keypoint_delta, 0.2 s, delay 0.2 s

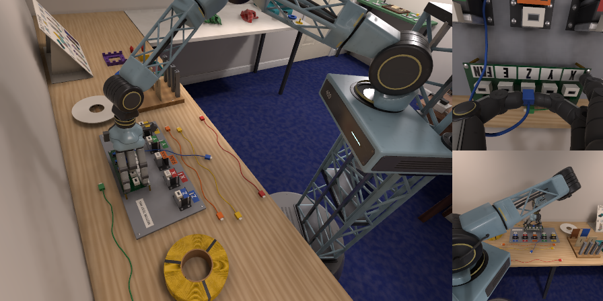R -262 695 564, -10 99 -9, 52 -3 -86, 11, tips 0 -18 156, 30 95 176, 0 17 160, -30 106 172. Base. Camera 762, 9 72 69, 99 -12 0

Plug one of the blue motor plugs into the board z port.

R504513501499498487487498507t500517491i500500500m500471481r500503498 B500500500
